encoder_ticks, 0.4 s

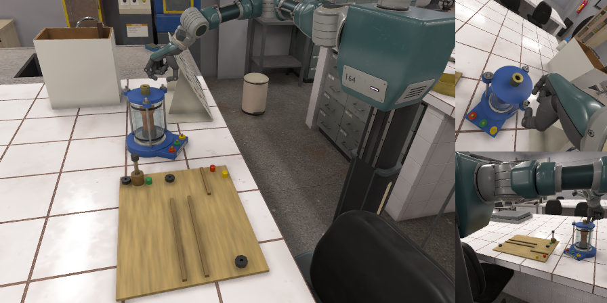R joints 80 100 -88 110 61 -54 60, 447 -508 226, 7 8 -99, 80 -60 1, 19, tips 17 23 107, 17 71 108, 6 44 74, -10 41 66, -22 39 60. Torso joints 814. Base. Camera 785 511 644, -43 -72 -55, -87 49 4
2956,3182,1052,3296,2736,1429,2731,19,17,23,107,17,71,108,6,44,74,-10,41,66,-22,39,60,814,0,0,2048

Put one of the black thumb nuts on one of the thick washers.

2960,3182,1064,3295,2747,1416,2720,20,17,22,108,17,72,110,6,44,75,-10,41,65,-21,39,59,814,0,0,2048
